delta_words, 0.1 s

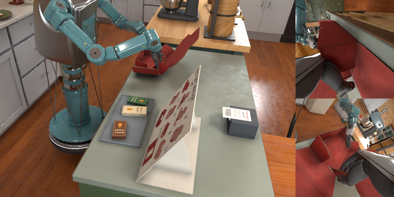R 84 671 1340, 21 98 -4, 19 0 98, 16, tips 15 30 124, 21 60 126, 4 62 125. L 111 711 1587, 81 59 -1, 2 0 100, 51, tips 16 -14 124, 21 -80 125, 4 -80 125. Base. Camera 739, 2 56 83, 100 -4 0

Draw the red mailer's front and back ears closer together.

R right 0 close 10t500505500i500493500m500495500 L down 3 away 1 tipright 1 open 1t500501500i500500500m500500500 B500500500
